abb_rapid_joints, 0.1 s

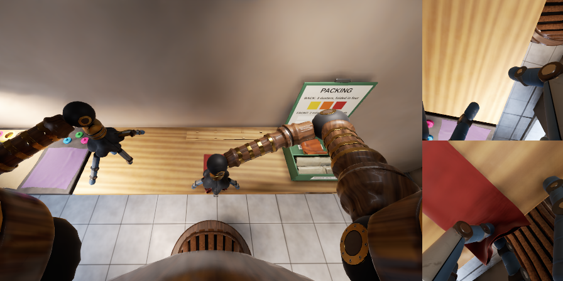R joints 29 70 -126 124 -129 76 108, 379 -22 25, 2 0 -100, -100 0 -2, 0, tips 0 -9 178, 115 0 177, 0 10 177, -116 0 177. L joints 89 75 -101 131 -109 92 -77, 461 414 207, 0 -1 -100, -50 -86 0, 79, tips 0 50 179, 146 0 157, 0 -49 179, -146 0 157. Torso joints 459. Base. Head 0 56. Camera 107 3 871, 56 0 -83, 0 -100 0
T_ROB_R: MoveAbsJ [28.6,69.6,-125.6,124.3,-129.1,75.7,107.8], vmax, fine, tool0;
T_ROB_R: g_MoveTo 0.0;
T_ROB_R: Set_thumb [0.0,-9.2,178.0];
T_ROB_R: Set_index [115.5,0.0,177.1];
T_ROB_R: Set_middle [-0.2,9.8,177.4];
T_ROB_R: Set_ring [-115.7,0.1,177.1];
T_ROB_L: MoveAbsJ [88.9,74.6,-101.0,131.1,-108.7,91.7,-76.8], vmax, fine, tool0;
T_ROB_L: g_MoveTo 79.4;
T_ROB_L: Set_thumb [0.0,49.6,178.8];
T_ROB_L: Set_index [145.8,0.0,157.4];
T_ROB_L: Set_middle [0.1,-49.5,179.0];
T_ROB_L: Set_ring [-146.2,-0.1,157.4];
Set_torso [459.0];
Set_base [0.0,0.0,0.0];
Set_head [-0.1,56.0];

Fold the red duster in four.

T_ROB_R: MoveAbsJ [28.7,70.4,-124.3,124.3,-126.5,75.7,106.7], vmax, fine, tool0;
T_ROB_R: Set_thumb [0.0,9.8,165.6];
T_ROB_R: Set_index [115.0,0.0,176.9];
T_ROB_R: Set_middle [-0.2,-16.6,158.4];
T_ROB_R: Set_ring [-115.5,0.1,177.2];
T_ROB_L: g_MoveTo 79.6;
T_ROB_L: Set_index [146.1,0.0,157.1];
T_ROB_L: Set_middle [0.1,-49.6,179.0];
T_ROB_L: Set_ring [-145.6,-0.1,157.2];
Set_base [0.1,0.0,0.0];
